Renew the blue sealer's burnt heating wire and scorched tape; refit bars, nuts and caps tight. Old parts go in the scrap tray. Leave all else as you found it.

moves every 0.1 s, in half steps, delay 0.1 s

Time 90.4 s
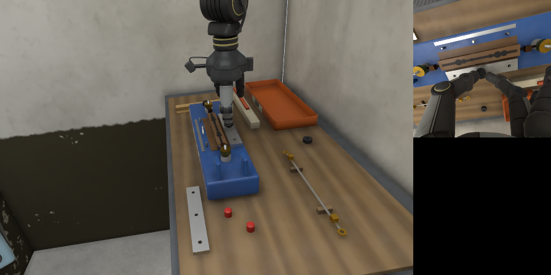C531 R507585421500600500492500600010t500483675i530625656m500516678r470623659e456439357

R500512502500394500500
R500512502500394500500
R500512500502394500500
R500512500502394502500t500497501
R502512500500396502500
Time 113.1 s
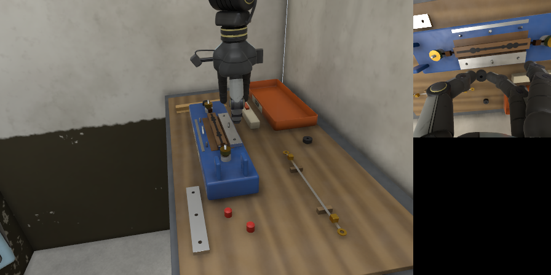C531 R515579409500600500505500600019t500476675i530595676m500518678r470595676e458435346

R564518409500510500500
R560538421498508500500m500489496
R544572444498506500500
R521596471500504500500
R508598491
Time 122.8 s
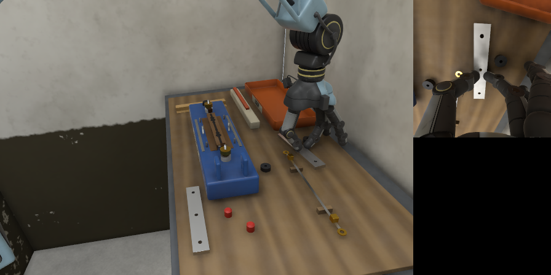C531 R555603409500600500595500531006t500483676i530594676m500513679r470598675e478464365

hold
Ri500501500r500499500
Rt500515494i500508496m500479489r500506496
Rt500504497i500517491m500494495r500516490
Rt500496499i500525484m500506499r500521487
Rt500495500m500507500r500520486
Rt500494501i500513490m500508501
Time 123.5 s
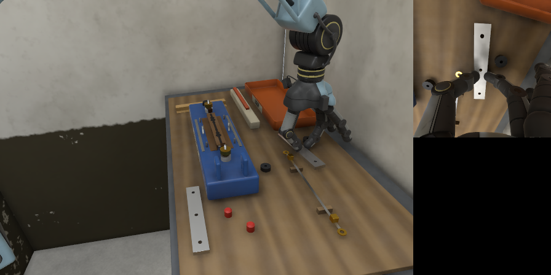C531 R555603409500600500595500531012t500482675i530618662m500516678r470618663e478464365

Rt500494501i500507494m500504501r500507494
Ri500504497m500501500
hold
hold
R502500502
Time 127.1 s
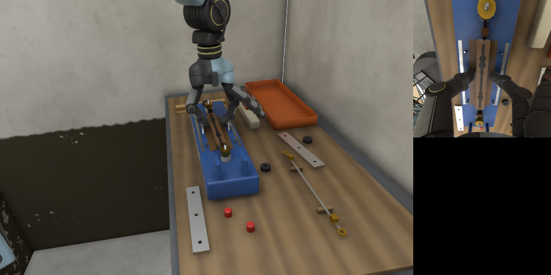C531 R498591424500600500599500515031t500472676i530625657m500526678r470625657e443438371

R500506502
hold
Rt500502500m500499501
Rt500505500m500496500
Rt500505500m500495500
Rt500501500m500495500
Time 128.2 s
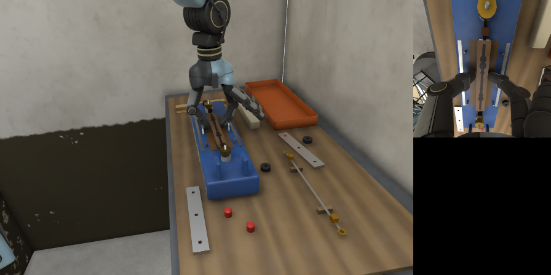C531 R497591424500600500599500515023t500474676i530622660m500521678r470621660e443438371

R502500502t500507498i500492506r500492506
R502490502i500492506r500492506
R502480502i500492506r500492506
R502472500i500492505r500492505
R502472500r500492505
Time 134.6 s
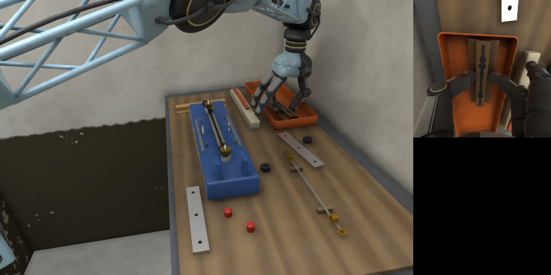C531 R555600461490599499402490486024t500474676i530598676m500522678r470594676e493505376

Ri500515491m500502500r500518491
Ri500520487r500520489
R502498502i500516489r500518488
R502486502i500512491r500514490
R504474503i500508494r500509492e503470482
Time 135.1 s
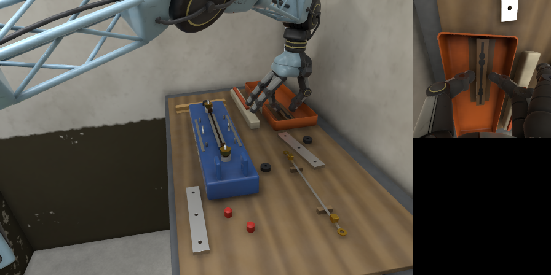C531 R555599461490599499402490486028t500473676i530617663m500524678r470616664e493504376

R503462505i500505496r500506495
R498452502500506500500i500502498
R482434501500516500500
R462440496500528498500
R440466492498544498500i500503497
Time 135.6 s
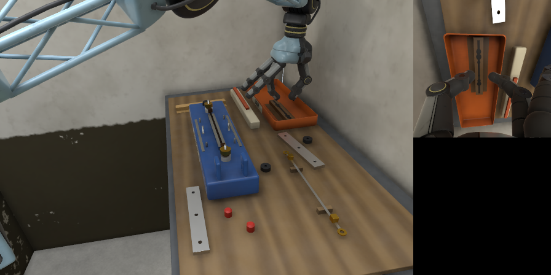C531 R552585461490600500401490494028t500473676i530622659m500524678r470625657e491492372

R423492489498556498500
R416502490498562498500
R415500490500564498500
R415500490498564498500
R415500490498562498500
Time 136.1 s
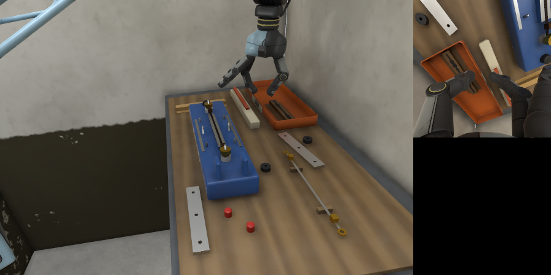C531 R531582458495600503411494545028t500473676i530622659m500524678r470625657e480468366

R415502490498562500500
R415502488496562499500
R415502490496562499500
R416500494496562499500
R420500493496560499500
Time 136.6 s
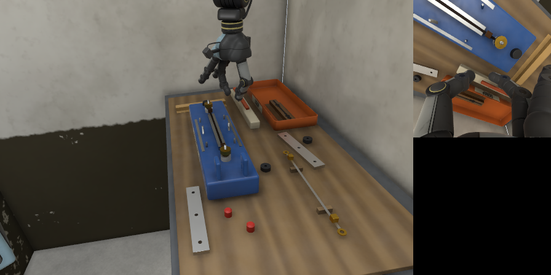C531 R508582455499600503451497587028t500473676i530622659m500524678r470625657e464451368

R428502492496552499500
R446502495496540501500
R468502497498524502500
R488504500498510502500
hold
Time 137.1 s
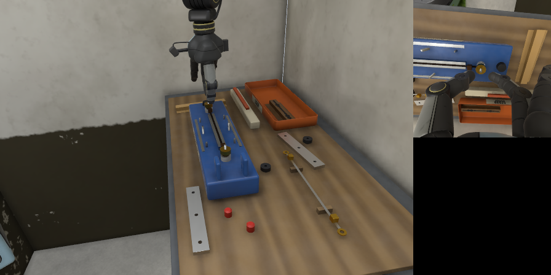C531 R494582453500600500486500599028t500473676i530622659m500524678r470625657e454445371

R502502502500500500500
hold
hold
hold
R504510503500530500500t500502500i500502498
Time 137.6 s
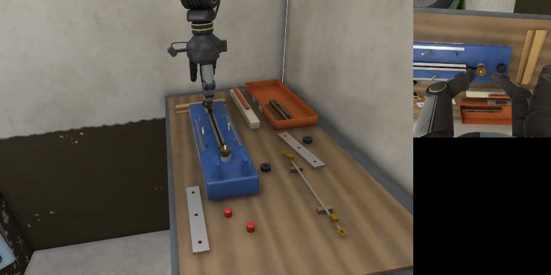C531 R493581453500600500486500599028t500473676i530622659m500524678r470625657e454445371

R504516503500560500500t500505500m500496501
R503516505500572500500t500506500
R504512503500568500500t500506500i500503497m500495500
R504506501500542500500t500502499m500498499
R502506500t500505498i500502498m500492497r500498502
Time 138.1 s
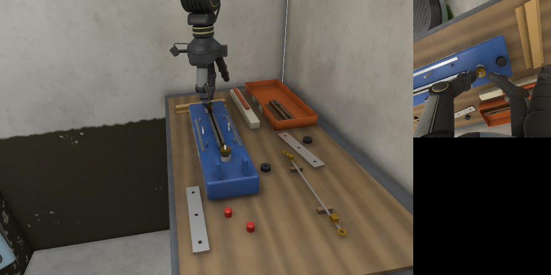C531 R494584453500600500537500593017t500479676i530621660m500520678r470625657e449445376

R502512502t500502500i500504496m500499500r500500499
R502520502500492500500t500501500i500504496m500498500r500499500
R500516502500460500500t500506498i500501499m500491497r500497502
R500512502500422500500t500512496i500497502m500482493r500496503
R502512502500402500500t500512496i500494505m500483493r500495504
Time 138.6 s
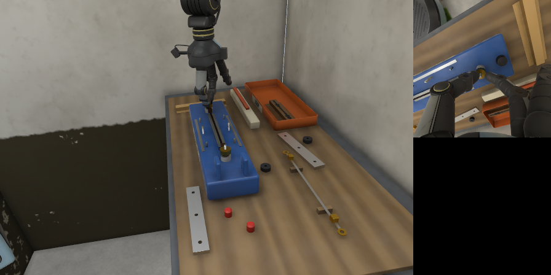C531 R493585453500600500520500598007t500482674i530619662m500512676r470618663e452446374

R502512502500398500500t500508498i500494505m500490496r500495504
R502512502500398500500t500506498i500496503m500492496r500496503e538504464
R502512502500398500500t500504499i500496502m500494498
R502512502500398500500t500503499i500497502m500496498r500498501
R502512502500398500500t500502500i500497502m500496499r500498501
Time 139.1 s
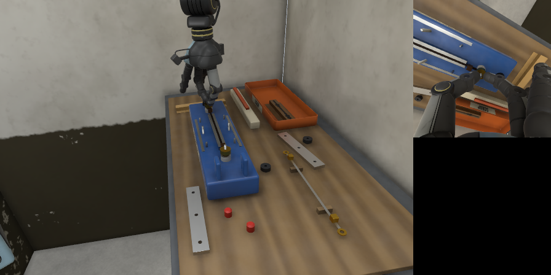C531 R493585453500600500434500575005t500484674i530609669m500513676r470610669e462449367

R502512502500398502500i500495503
R502512502500400502500i500497502r500496502
R502514502500402500500i500498501r500495503
R502514502500402500500i500498501r500495503
R502514502500402500500i500499500m500496499r500496502
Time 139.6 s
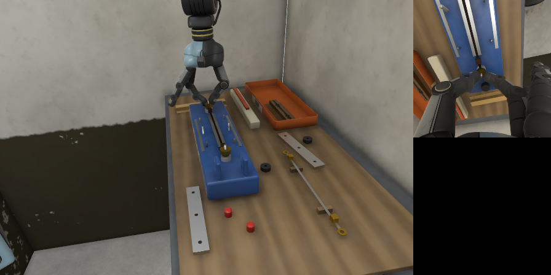C531 R493585452500600500400500495005t500485674i530605672m500513676r470604672e472454360

R502514502500402500500t500501500i500499500m500497499r500499500
R502514502500402500500
R502510502500418500500i500499500m500498500r500500499
R502502502500454500500m500497500r500501499
R502496502500484500500i500499500r500500499
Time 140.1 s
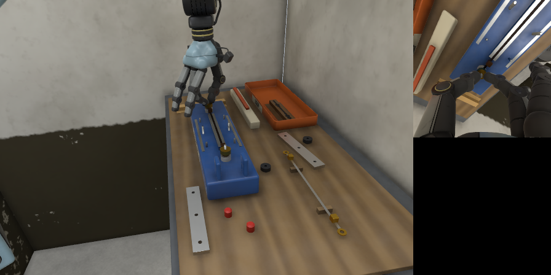C531 R493585452500600500434500425005t500485674i530603673m500513676r470601673e479459355

R502496502
Rt500497501i500517489m500503501r500517490
Rr500520487
Ri500516489
R502504502500514500500i500510492r500509492
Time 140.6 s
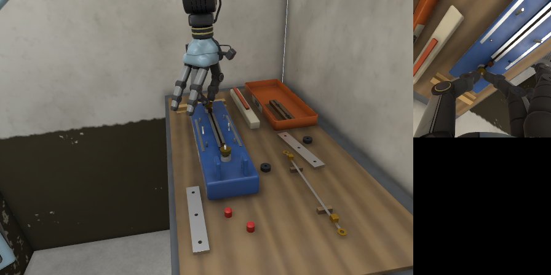C531 R493584452500600500436500423009t500483675i530617663m500515678r470618663e479458354

R500504502500550500500
R500504502500580500500e466468509
R499502504500592500500
R501502504500594502500
R501502504500596502500
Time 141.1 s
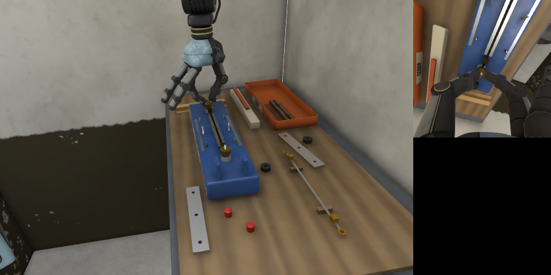C531 R493584452500600500404500471011t500482675i530624657m500516678r470624657e473454359

R501504504500596500500
R501504504498598500500
R501502504498598500500
R504502503500598500500
R504502503500598500500
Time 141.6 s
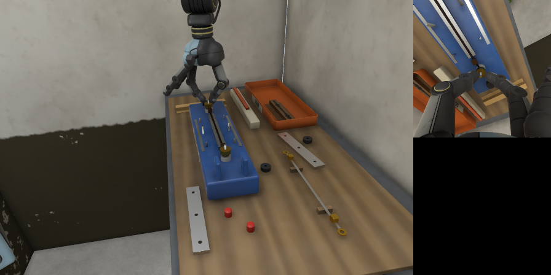C531 R493584453500600500418500557011t500482675i530624657m500516678r470624657e463449366

R502504502500598500500
R503504505500596500500
R504502503500596500500
R504502501500598500500
R502504502500598500500
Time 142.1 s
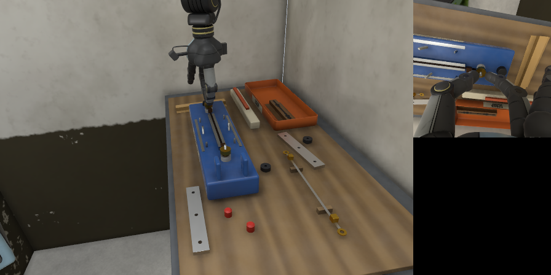C531 R494584453500600500495500600011t500482675i530624657m500516678r470624657e453446373

R504504503500598500500
R504504501500598500500
R504504501500598500500e464484510
R502502500500596500500
R502502498500596500500
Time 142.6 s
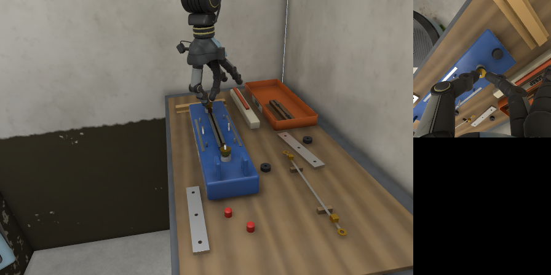C531 R494584453500600500576500565011t500482675i530624657m500516678r470624657e445445379

R502504500500598500500
R502504500500598500500
R502504500500598500500
R500504500500598500500
R500504500500598500500
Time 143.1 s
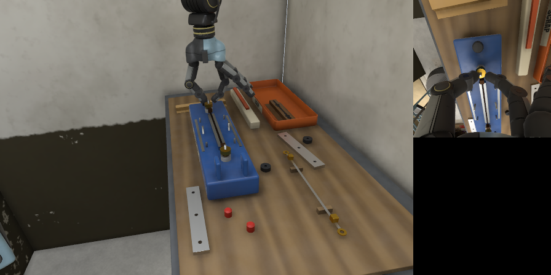C531 R494584452500600501598500480011t500482675i530624657m500516678r470624657e435445386

R500504500500596500500
R500502500500596500500
R500504500500598500500
R500504500500598500500
R500504502500598500500
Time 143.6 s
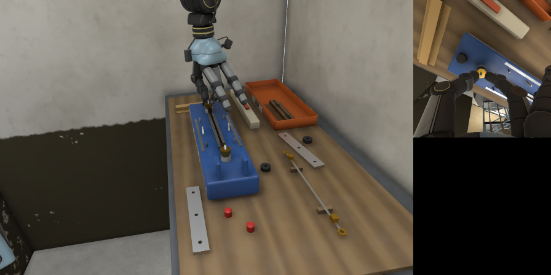C531 R494584452500600501545501410011t500482675i530624657m500516678r470624657e426446392

R500504502498598500500
R500504502498598500500
R500504502500596500500
R502508502500576500500
R502518502500538500500
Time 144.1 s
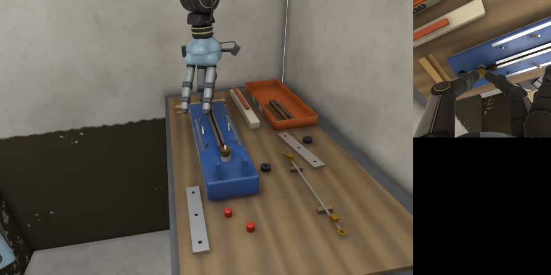C531 R493584452500600500458500409011t500482675i530624657m500516678r470624657e417450400

R502520502500488500500
R502514498500438500500
R504512501500408500500m500501501
R504510501498400500500
R504510501498398500500
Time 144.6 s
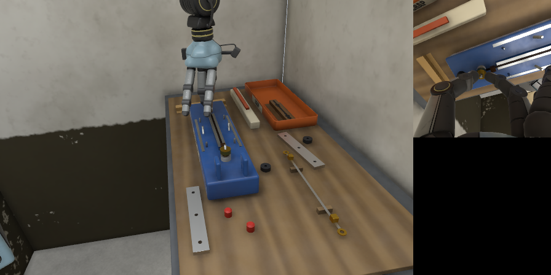C531 R493585452501600500494500400011t500481675i530624657m500515677r470624657e422448396

R506510503498398502500t500500501m500502502
R506510503500400502500
R504512503500400500500m500503502
R504512503500398500500
R504512503500398500500
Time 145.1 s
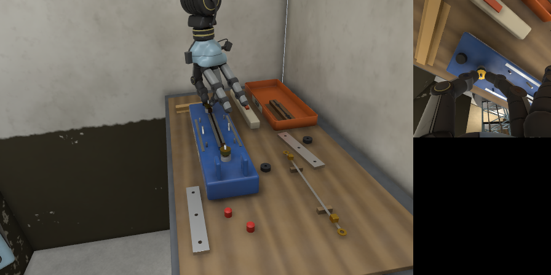C531 R494585452500600500575500434012t500481676i530624657m500516678r470624657e432446389

R504512503500400500500
R504510503500400500500
R504510503498398500500m500501500
R504512503498398500500
R502512502500400500500
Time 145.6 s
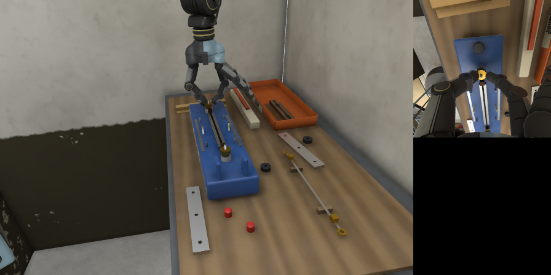C531 R494585453500600500598500519013t500481676i530624657m500518679r470624657e441445383

R504510503500400500500m500499499
R504510503500398500500e534494463
R504512503500398500500e534494463
R502510502500400500500e532496465
R502510502500400500500m500499499
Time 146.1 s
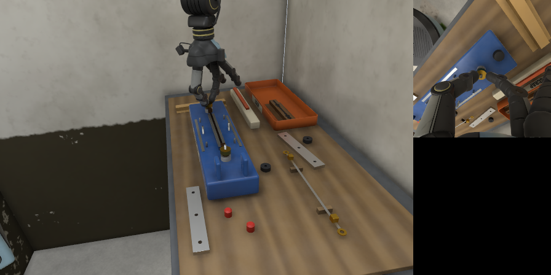C531 R494585453500600500545500589013t500481676i530624657m500518678r470624657e451446375

R502512502500398500500
R502512502502398500500m500498500
R502510502502400500500
R502510502502400500500
R501512504500398500500m500498500
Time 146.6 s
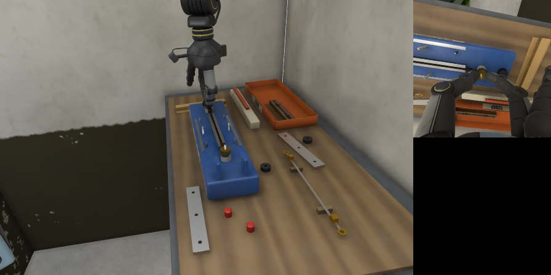C531 R493585453500600500458500591013t500482676i530624657m500517678r470624657e460448368

R501512504500398500500
R502510502502400500500m500498499
R502510502502400500500m500498499
R502512502500398500500
R500512502500400500500m500497500
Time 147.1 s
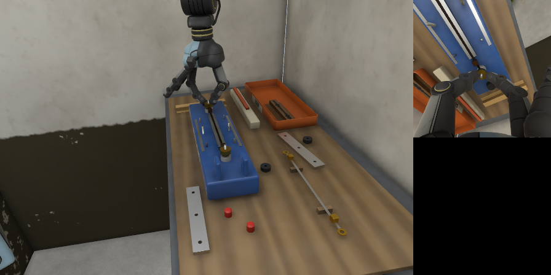C531 R493585452501600500403501522012t500481676i530624657m500517678r470624657e469452362

R500510502500402502500t500499500
R502510502500402502500
R502512502500402502500e538520466
R502510502500404500500m500498499e536520465
R502504502500432500500
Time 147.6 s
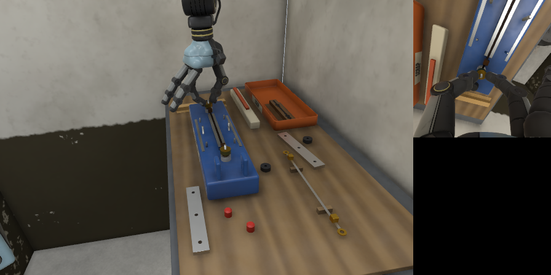C531 R493585452500600500421500439012t500481676i530624657m500516678r470624657e479459355

R502496502500468502500
R499494504t500501500
R501496504t500501500m500500499
Rm500501500
hold
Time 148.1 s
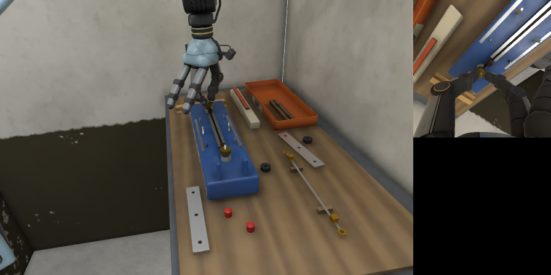C531 R493583452500600500437500423011t500481676i530624657m500515677r470624657e481460353

R502504500500502500500
R502504502500528500500
R502504502500566500500
R499502504500588500500
R501502504500594500500
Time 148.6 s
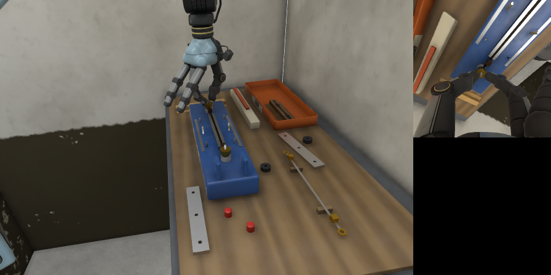C531 R493584452500600500416500446011t500481676i530624657m500516678r470624657e476456356

R501502504500596500500
R501504504500596500500
R501504504500594500500
R504502503500594500500
R503502505500596500500
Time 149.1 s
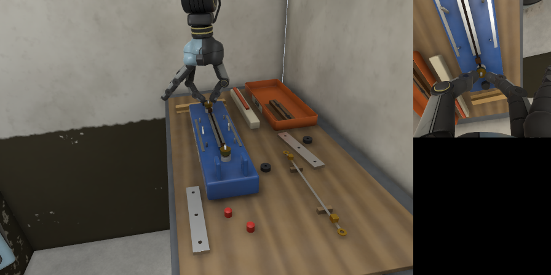C531 R493583453500600500405500531011t500481676i530624657m500516678r470624657e466450363

R501504504500598500500
R501504504500598500500
R504504503500598502500
R504502503500598502500
R504502503500600500500e462480512
